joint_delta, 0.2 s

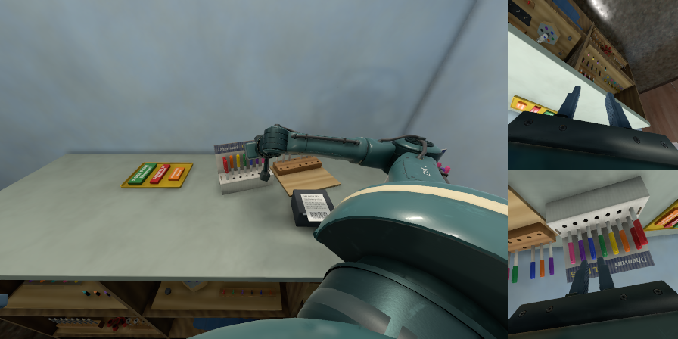R joints 56 79 -57 123 37 -72 72, 507 -406 176, 72 -30 -62, 39 92 1, 17. L joints 120 60 -125 122 -103 59 -125, 467 244 138, 42 -7 -90, 17 99 0, 46. Torso joints 370. Base. Head -40 36. Camera 97 -57 495, 62 -52 -58, -64 -77 0

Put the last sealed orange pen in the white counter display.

R475602508487550604468500 B500500500
